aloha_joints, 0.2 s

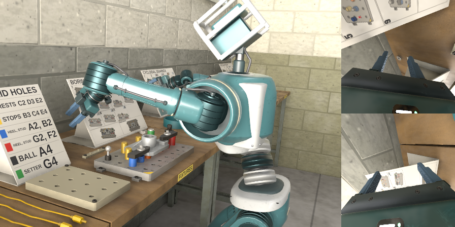R joints 75 81 -69 110 -122 43 -50, 566 -394 171, 87 7 -49, -49 1 -87, 100. L joints 106 25 -107 90 60 -74 -43, 626 128 127, 67 18 -72, -70 48 -53, 54. Torso joints 335. Base. Camera -266 1133 431, 42 -89 -20, -90 -44 6
[1.845, 0.437, -1.861, 1.570, 1.050, -1.290, -0.752, 0.49, 1.313, 1.420, -1.212, 1.927, -2.126, 0.747, -0.881, 0.91, 0.335, 0.000, 0.000, 0.000]

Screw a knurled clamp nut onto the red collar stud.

[1.863, 0.371, -1.919, 1.496, 1.074, -1.367, -0.933, 0.49, 1.313, 1.420, -1.212, 1.927, -2.126, 0.747, -0.881, 0.91, 0.335, 0.000, 0.000, 0.000]
